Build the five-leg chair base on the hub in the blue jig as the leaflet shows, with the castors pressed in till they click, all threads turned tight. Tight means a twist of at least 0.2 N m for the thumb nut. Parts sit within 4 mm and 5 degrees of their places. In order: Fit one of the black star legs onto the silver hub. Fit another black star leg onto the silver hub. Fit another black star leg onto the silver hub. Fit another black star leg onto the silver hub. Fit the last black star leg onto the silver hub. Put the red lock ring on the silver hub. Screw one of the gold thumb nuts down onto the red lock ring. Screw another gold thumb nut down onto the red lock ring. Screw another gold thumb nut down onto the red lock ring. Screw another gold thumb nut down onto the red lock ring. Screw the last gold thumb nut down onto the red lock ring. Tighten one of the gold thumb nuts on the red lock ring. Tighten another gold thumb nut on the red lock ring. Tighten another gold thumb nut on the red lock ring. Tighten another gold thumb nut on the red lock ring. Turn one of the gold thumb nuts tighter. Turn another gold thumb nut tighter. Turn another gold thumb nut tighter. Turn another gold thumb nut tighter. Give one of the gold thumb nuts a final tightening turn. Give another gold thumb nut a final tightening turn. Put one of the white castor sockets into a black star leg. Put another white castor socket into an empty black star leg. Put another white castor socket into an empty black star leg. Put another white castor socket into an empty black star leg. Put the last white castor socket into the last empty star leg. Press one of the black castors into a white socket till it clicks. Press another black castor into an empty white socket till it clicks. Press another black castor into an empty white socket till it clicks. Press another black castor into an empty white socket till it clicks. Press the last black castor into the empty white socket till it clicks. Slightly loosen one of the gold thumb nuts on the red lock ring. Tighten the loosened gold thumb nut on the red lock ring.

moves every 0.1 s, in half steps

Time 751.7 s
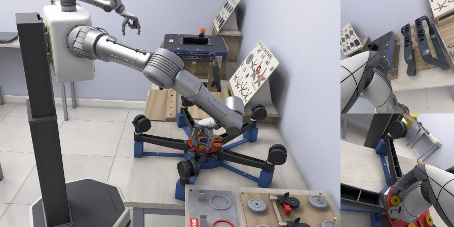C527 R540680541500600501425499566027t515528635i525573636m507571635r490544571e498583499 L445625777500600500408500461053t511496634i517402636m507453580r489456571e335558753

R500500504t502511500i500489500m500491501
R499502502t500502500i500494500m500501500
Rt501509497i499496498m500498498
Rt503525490i498489495m499491494r500500497
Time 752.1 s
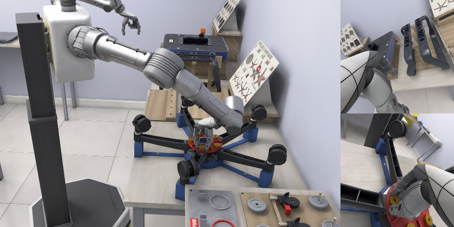C527 R541680541500600500425500566019t515532635i526567636m507568635r490544571e498583500 L445625777500600500408500461053t511496634i517402636m507453580r489456571e335558753

Rt505537483i497483492m499484492
Rt505539481i497480492m499482492r500500497
R497500501500494500500t505538482r500500497
R496500503500482500500t504537482i496480492r500500497
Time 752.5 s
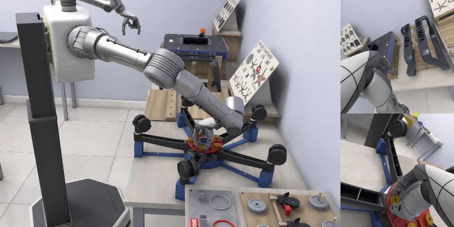C527 R541680541500600500425500566015t516535634i526567635m506566634r490544568e498583500 L445625777500600500408500461053t511496634i517402636m507453580r489456571e335558753

R496500503500472500500t504537482i496480492r500500497
R497500501500468500500t504538482r500500497
R497500501500474500500t504538482m500485493r500501497
Rt504538482i496479492r500501497
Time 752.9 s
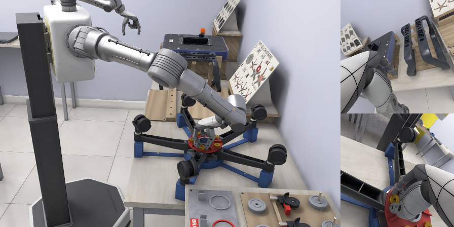C527 R541680542500600500413500550014t516535634i527567635m506563634r490544564e501584503 L445625778500600500408500461053t511496634i517402636m507453580r489456571e335558753

Rt504538482m500488494
Rt504538482r500501498
Rt504538481i496478491
R495500497498492499500t504538482r499501499
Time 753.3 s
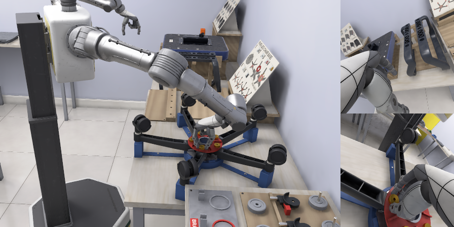C527 R541680542500600500412500548014t516535634i526568635m506562633r490545561e501584503 L445625777500600500408500461053t511496634i517402636m507453580r489456571e335558753

R495500497498480499500t504538482m500489495r499501499
R496500495500472500500t504538482
R496500495500470500500t504538482m500490495
R496500495500476500500t504538482i497477491
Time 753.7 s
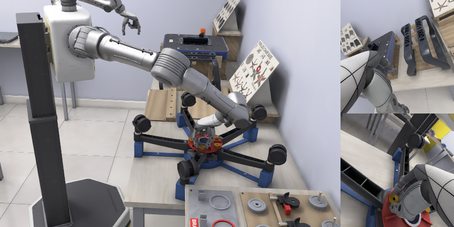C527 R541680542500600500405500532013t516536634i525568635m506561633r489546560e503584506 L445625778500600500408500461053t511496634i517402636m507453580r489456571e335558753

Rt504537482m500492496
Rt503537482
R495500493498498499500t503537482
Rt503537482i497476490
